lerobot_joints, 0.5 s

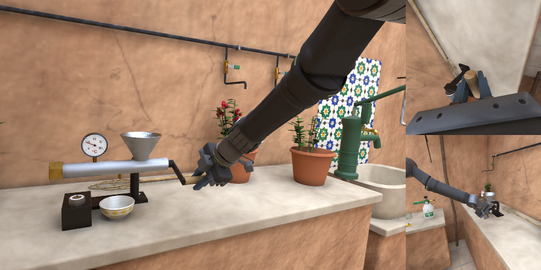R joints -78 55 63 -132 -31 38, 103 799 914, -25 66 -71, 0 -73 -68, 22. Camera -184 179 1146, 43 89 -13, 90 -43 5
{"j1.pos": -78.0, "j2.pos": 54.9, "j3.pos": 63.0, "j4.pos": -132.4, "j5.pos": -31.2, "j6.pos": 37.6, "grip.pos": 20}

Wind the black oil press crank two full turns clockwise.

{"j1.pos": -78.3, "j2.pos": 51.2, "j3.pos": 55.1, "j4.pos": -140.1, "j5.pos": -37.7, "j6.pos": 47.8, "grip.pos": 16}
